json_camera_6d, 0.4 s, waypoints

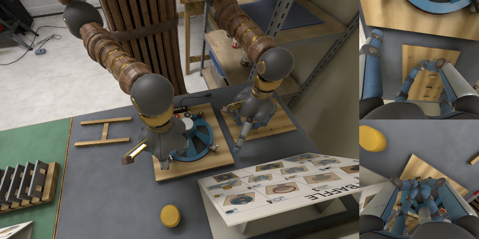R -39 109 567, 4 55 84, 0 -84 55, 17, tips 0 -18 179, 18 0 179, 0 18 179, -18 0 179. L 252 18 673, 4 55 83, -90 -33 27, 16, tips 0 18 180, 120 0 176, 0 -18 180, -126 0 173. Base. Camera 621, -4 -56 -83
{"right": {"position": [-0.039, 0.109, 0.567], "rotation": [-0.999, 0.020, 0.036, 0.003, -0.836, 0.549], "gripper": 0.017, "thumb": [0.000, -0.018, 0.179], "index": [0.018, 0.000, 0.179], "middle": [0.000, 0.018, 0.179], "ring": [-0.018, 0.000, 0.179]}, "left": {"position": [0.252, 0.018, 0.673], "rotation": [-0.425, 0.762, -0.488, -0.904, -0.334, 0.267], "gripper": 0.016, "thumb": [0.000, 0.018, 0.180], "index": [0.120, 0.000, 0.176], "middle": [0.000, -0.018, 0.180], "ring": [-0.126, 0.000, 0.173]}, "base": [0.000, 0.000, 0.000]}

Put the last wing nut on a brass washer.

{"right": {"position": [-0.039, 0.109, 0.568], "rotation": [-0.999, 0.020, 0.036, 0.003, -0.836, 0.549], "gripper": 0.017, "thumb": [0.000, -0.018, 0.179], "index": [0.018, 0.000, 0.179], "middle": [0.000, 0.019, 0.179], "ring": [-0.018, 0.000, 0.179]}, "left": {"position": [0.249, -0.009, 0.659], "rotation": [-0.364, 0.783, -0.505, -0.931, -0.282, 0.233], "gripper": 0.002, "thumb": [0.000, 0.010, 0.176], "index": [0.120, 0.000, 0.175], "middle": [0.000, -0.006, 0.174], "ring": [-0.129, 0.000, 0.171]}, "base": [0.000, 0.000, 0.000]}
